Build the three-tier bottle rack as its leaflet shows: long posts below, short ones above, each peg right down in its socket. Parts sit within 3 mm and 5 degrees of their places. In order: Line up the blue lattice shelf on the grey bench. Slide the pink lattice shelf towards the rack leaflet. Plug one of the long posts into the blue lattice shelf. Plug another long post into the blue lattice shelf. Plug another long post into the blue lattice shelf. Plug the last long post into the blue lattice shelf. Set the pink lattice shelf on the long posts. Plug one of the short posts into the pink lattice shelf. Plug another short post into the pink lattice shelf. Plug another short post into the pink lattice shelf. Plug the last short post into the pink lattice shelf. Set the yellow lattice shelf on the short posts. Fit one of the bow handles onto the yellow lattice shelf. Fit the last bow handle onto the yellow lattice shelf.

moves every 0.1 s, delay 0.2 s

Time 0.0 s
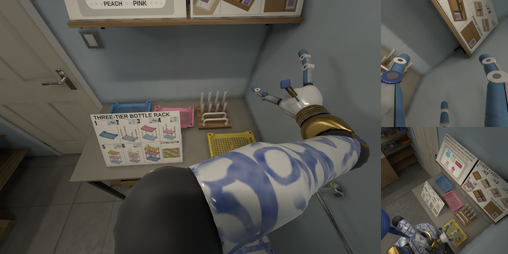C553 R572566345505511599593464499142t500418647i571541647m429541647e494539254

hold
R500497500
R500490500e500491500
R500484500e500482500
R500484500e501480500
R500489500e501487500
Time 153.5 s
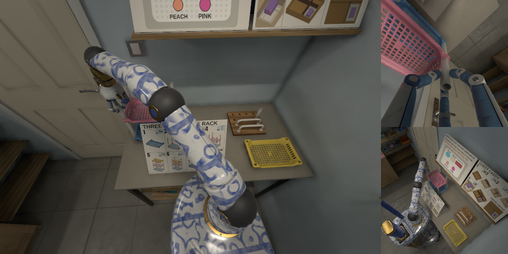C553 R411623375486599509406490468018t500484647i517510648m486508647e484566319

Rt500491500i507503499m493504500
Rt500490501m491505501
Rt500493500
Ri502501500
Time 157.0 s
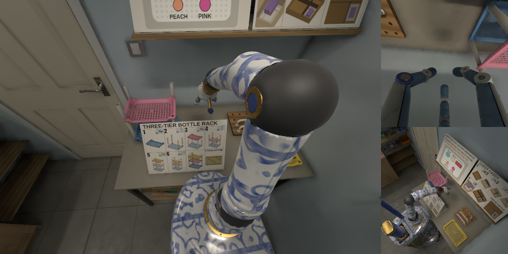C553 R517623394492580559408471526038t500473646i524514647m477513647e530531286

R549511509500511500500
R549512509499511500500
R550513509498510500500
R548514509497510500500
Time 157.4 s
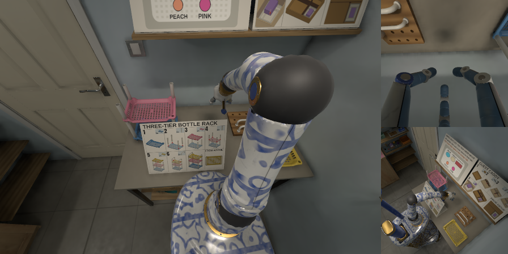C553 R539628398502581559413472541038t500473646i524514647m477513647e533533291

R548515509496510500500
R548516509496509501500
R549517509496509501500
R549517510495509501500
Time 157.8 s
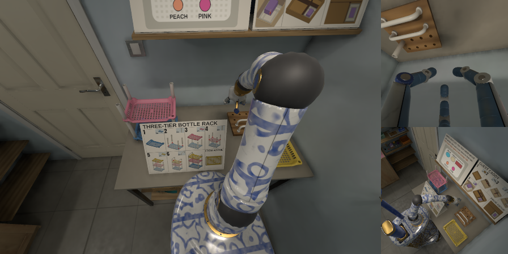C553 R561634402510584554421474555038t500473646i524514647m477513647e538536300

R546518509494508502500
R547519509493508502500
R547519509493508502500
R547519510493508502500
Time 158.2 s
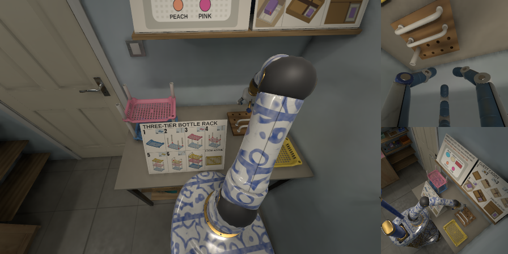C553 R583643406513589544429477567038t500473646i524514647m477513647e546543312

R547519510493507502500
R545520510492507502500
R542522513491506503500
R531521515492504504500
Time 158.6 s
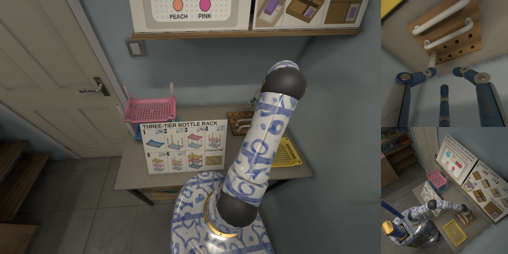C553 R603652410514594532438484577038t500473646i524514647m477513647e557555324

R519517514493502503500
R508510510496501502500
R502504505
R500501501500500500500
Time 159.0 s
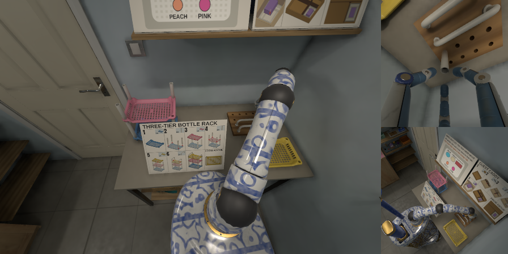C553 R614661415510598518443491581038t500473646i524514647m477513647e566576335

hold
hold
R500506500
R500513500
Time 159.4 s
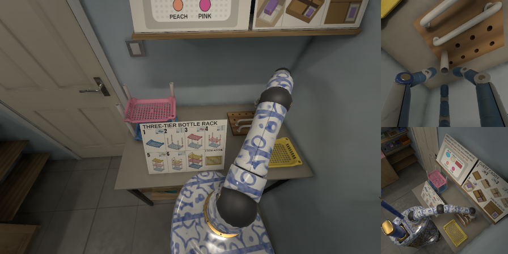C553 R615661415510598518443491582038t500473646i524514647m477513647e568580336

R500517500
R499517499t500502500i498499500m503498500
R499516499t500504500i496497500m505497500
R500514500t500504500
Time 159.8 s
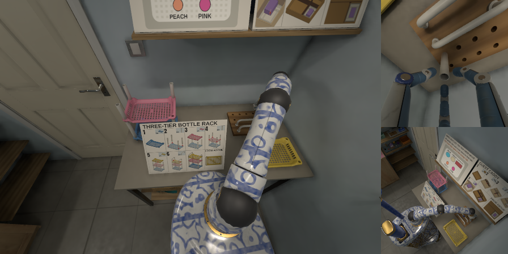C553 R615667415510598518443491582038t500473646i524514647m477513647e568582337

R500508500t500504500i496497500m505497500
R500502500t500504500i495498500m505497500
Rt500504500i495498500m505497500
Rt500504500i495498500m505497500
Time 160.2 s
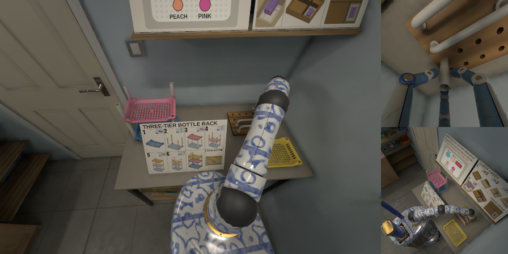C553 R614672415510598518443491582027t500478646i519511647m482510647e568584338

Rt500504501i495497500m505497500
Rt500499500i500499499m505497499
Rt500502499i497498498m504498498
Rt500508496i490494495m509495495
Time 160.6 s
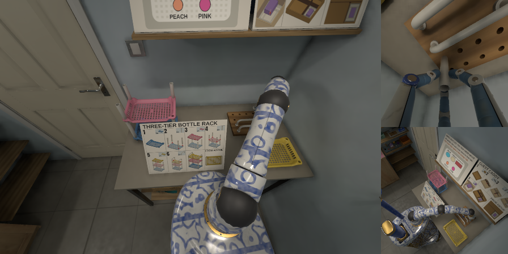C553 R614672415510598518443491582017t500482647i515509647m487507648e568584338

Rt500511495i487493493m511494493
hold
R500498500i488493494
R500489500
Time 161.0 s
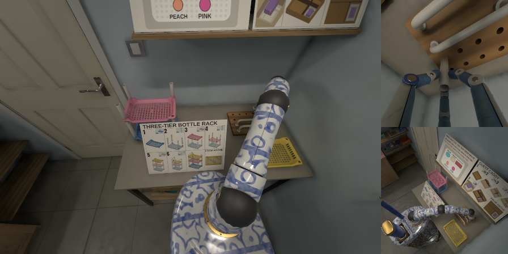C553 R614672415510598518443491582015t500483646i514508646m489506646e568584338

R499480499501500499500
R497476495505500497500
R494474490510500495500
R490469483513500493500
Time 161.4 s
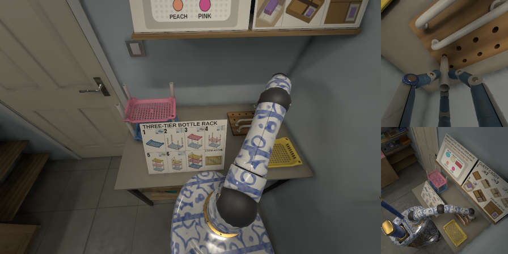C553 R614666415511597520443490581014t500483646i514509646m489506646e567581337

R486466480514500492500
R477465483513498493500t500510496i488491494m510494494
R468466488511495494500t500509496i489492494m510494495
R460471495508494495500
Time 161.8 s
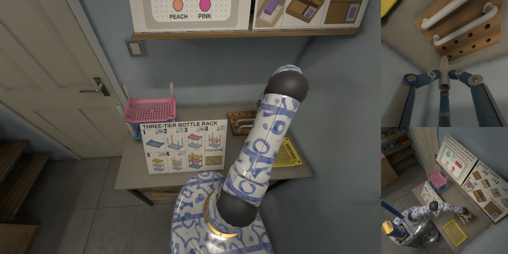C553 R610652409521590539441480578014t500483646i514509646m489506646e560558325

R455476502506492497500t500510495i488492493m510494494
R453478505505491498500t500511495i488491492m511493493
R454479504504491499500t500512495i486490492m513492493
R452480502503491499500
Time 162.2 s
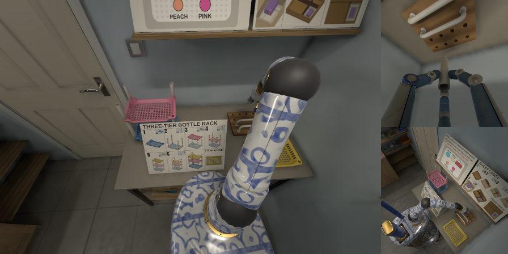C553 R592639408522582552431475568014t500483646i514508646m489506646e550544313

R451481500503491499500t500513494i486490491m513492492
R451482497502490499500
R451483495501490500500i485489491m514492492
R452485494500490500500
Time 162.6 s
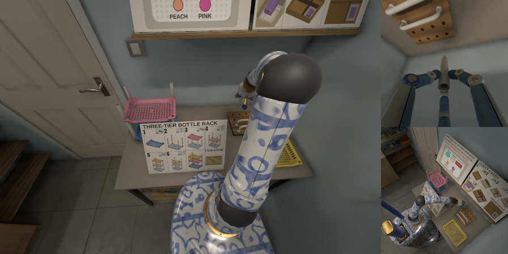C553 R570630408516579559422473557014t500483646i514508646m489506646e542538305

R451486492499489500500
R450485491498489500500
R451485491499490501500
R451486492499490501500
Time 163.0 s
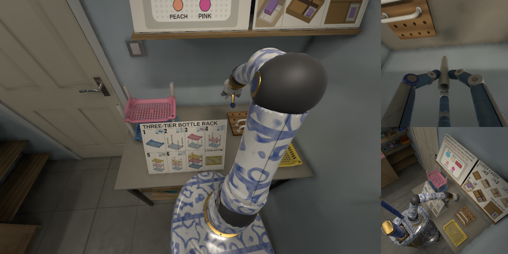C553 R548623405507579561414473544014t500483646i514508646m489506646e536534296

R451486491498489500500
R451486490497489500500
R452486489496489500500
R453488487494489499500
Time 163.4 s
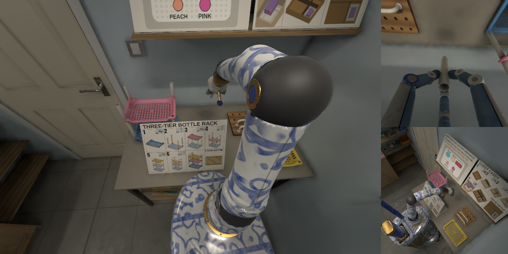C553 R526617401497580560408474531014t500483646i514508646m489506646e532532290

R452488485492489498500
R453488483489489497500
R454489481487489497500
R457490481487489497500e488503510
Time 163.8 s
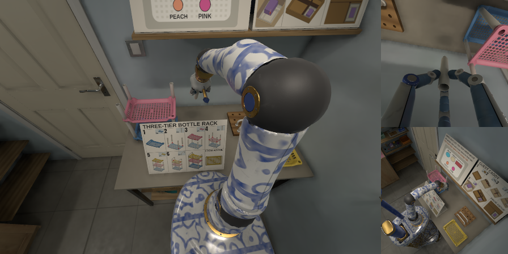C553 R504612395490586550404479517014t500483646i514508646m489506646e529532287

R459491480486490496500
R460492480486490495500t500514493i486488491m513492492
R463494482486490496500
R472504486489493497500
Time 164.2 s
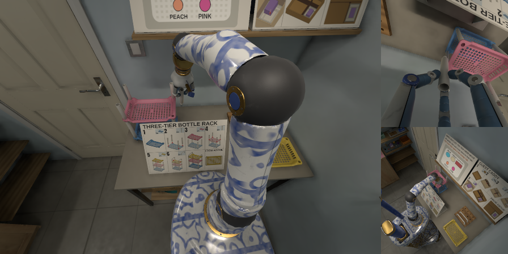C553 R485608385490595531401488505014t500483646i514508646m489506646e524533291

R481515490492495498500
R490520495
R497520499498499500500
R500512500
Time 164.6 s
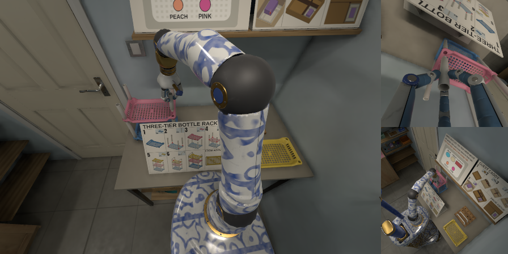C553 R474611379492598516400492497014t500483646i514508646m489506646e519536298

R501504500
hold
hold
R500500501
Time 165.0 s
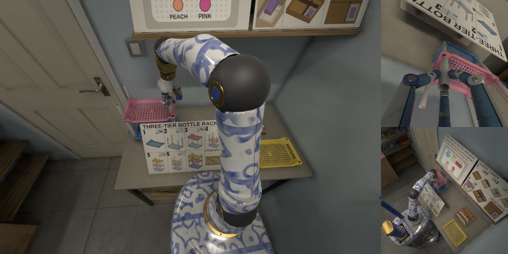C553 R473616379492599515400492497014t500483646i514508646m489506646e519537300

R501502501
R502503501
R502504500
R501505500
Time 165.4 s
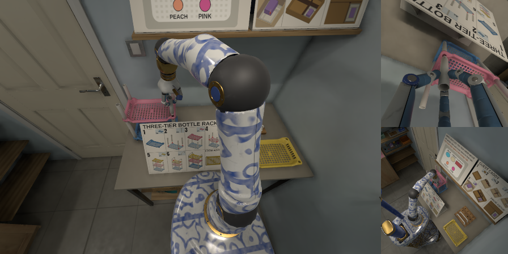C553 R474617379492599515400492497014t500483646i514508646m489506646e519537300

R500505500
R500506500
R500506500
R500505500
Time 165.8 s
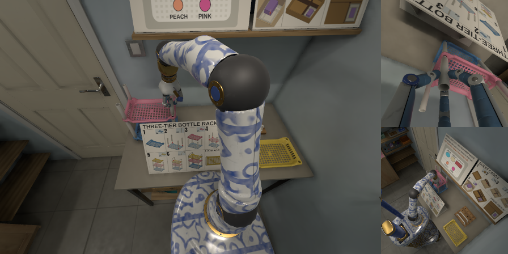C553 R474619379492599515400492497014t500483646i514508646m489506646e519537300

R500505500t501514493m512492493
R500505500
R500505500
R500506500
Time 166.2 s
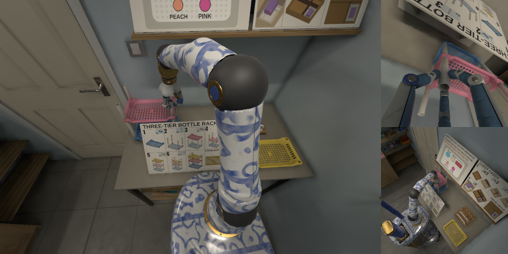C553 R474621379492599515400492497014t500483646i514508646m489506646e518537301

R500506500
R500504500
R500500500
hold
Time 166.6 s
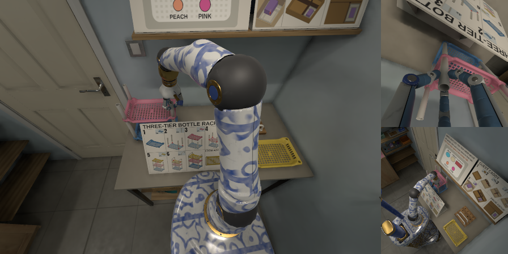C553 R474624379492599515400492497014t500483646i514508646m489506646e518537302

R500500500
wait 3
Rt501514493m511493494
Rt500507497i493494496m505496497
Rt500499500i500500501m501500500
Ri501500500m499500500
Rt500499500i501501500m499501500
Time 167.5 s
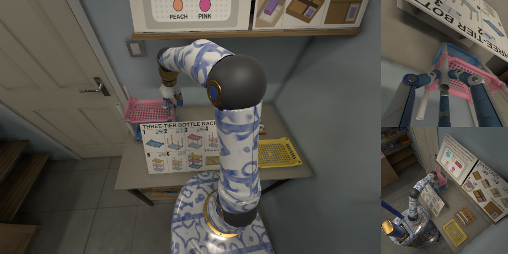C553 R474623379492599515400492497016t500482646i514508647m489506646e518537302

R501500500t500498499i502501499m498501499
Rt500497500i503501500m497502500
Rt500491500i508504500m489506500
Rt500493500
Rt500496500
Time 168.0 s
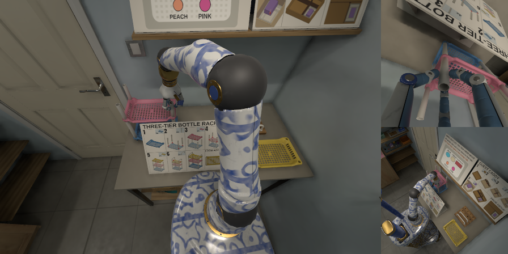C553 R474623379492599515400492497021t500479646i517510646m487507646e518537301

Rm497502500
hold
R500499500
R500498500
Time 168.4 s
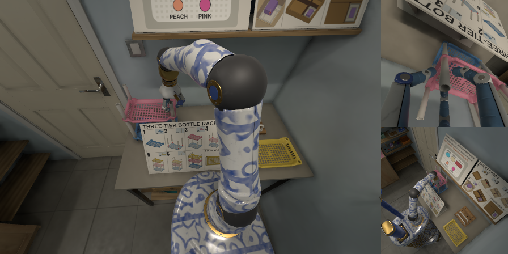C553 R474623379492599515400492497038t500473646i524513647m477513646e518537301

R500497500
R500492500
R500485500t500499500i501501500m499501500
R506475499501500499500t500494500i506504500m494504500
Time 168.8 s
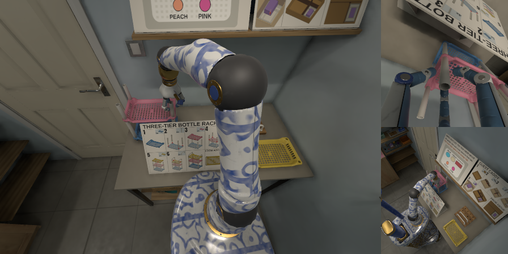C553 R474622379492599515400492497038t500473646i524513647m477513646e518537301

R515466498502500498500t500492500i506504500m493504500
R527465497504501496500t500494500i505503500
R537469498505501493500
R544479499504501491500
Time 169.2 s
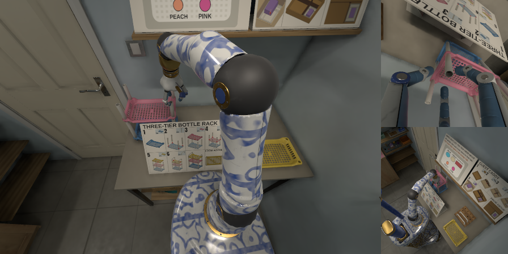C553 R479610379494598517400494497050t500466646i529517647m471516646e520535297

R548490501502501491500
R549500504501501490500
R549509506500501489500
R548515505499501490500
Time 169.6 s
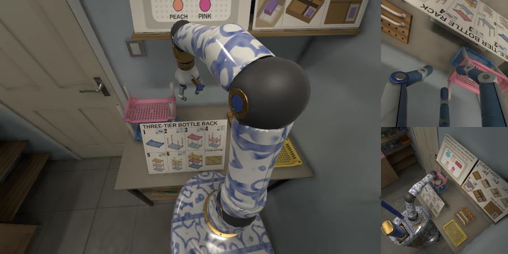C553 R499603379506597523400507498054t500465646i530517647m470517646e525532289

R549517502498501491500
R549516499498501491500
R547515496499501492500
R548515493499501493500
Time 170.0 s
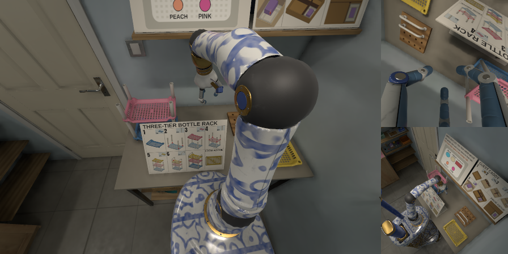C553 R521609380520596521402520499054t500465646i530518647m470517646e527532289

R549515492499501494500
R548515492499501494500
R547515492499501494500
R547515491499501494500
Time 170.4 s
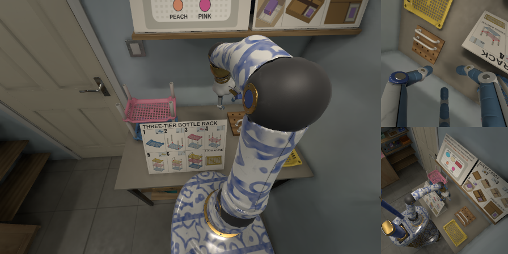C553 R542616378529594519405530500054t500465646i530518647m470517646e529532288

R547517490499501494500
R541523487499501494500
R535531484498501494500
R525537481497500495500
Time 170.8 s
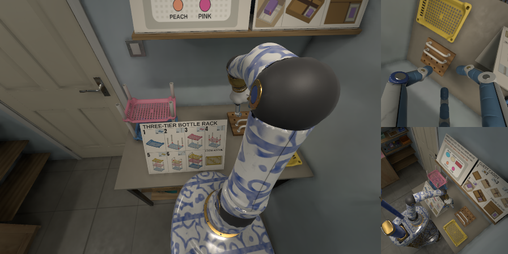C553 R564623373537591517407538500054t500465646i530518647m470517646e532532288

R517541479496500496500
R513544477496500496500
R511543477496501497500
R511543477496501497500
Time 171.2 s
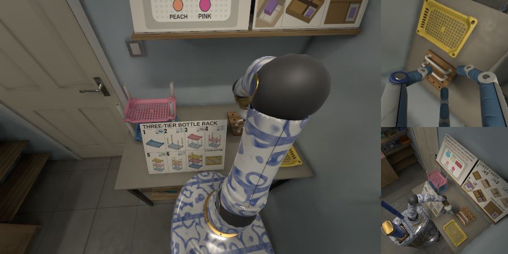C553 R574641364544589512410544498054t500465646i530518647m470517646e534533293

R511544477497500497500
R511544478497500497500
R511542480497500497500
R510538485497500497500e484523537
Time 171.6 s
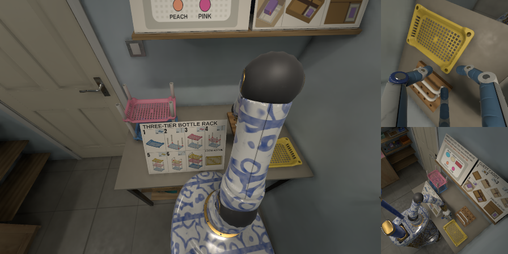C553 R579660354547588507412548496054t500465646i530518647m470517646e533537304

R508535491e481526537
R507529497e482526532
R506523500
R503515501
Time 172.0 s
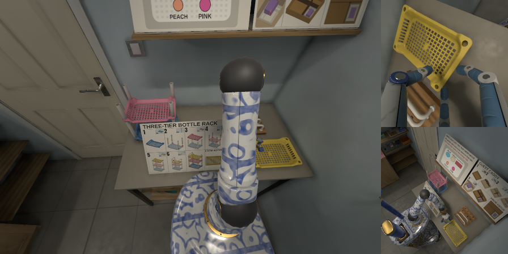C553 R584677348550587503414550494054t500465646i530518647m470517646e528548320

R501506500
hold
R500499500
hold
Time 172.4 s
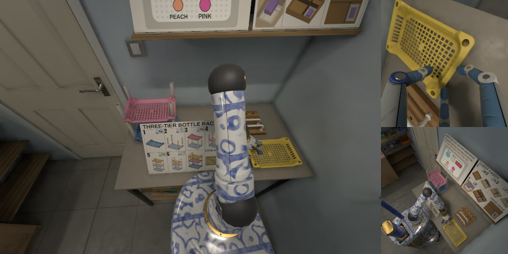C553 R585683348550587503414550495054t500465646i530518647m470517646e522555328

hold
R499504500
R497510498500499500500
R497514498
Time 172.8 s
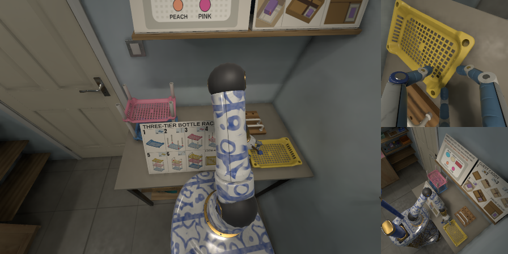C553 R585683348550587503414550495054t500465646i530518647m470517646e522555328

R498515499
R500510500
hold
hold
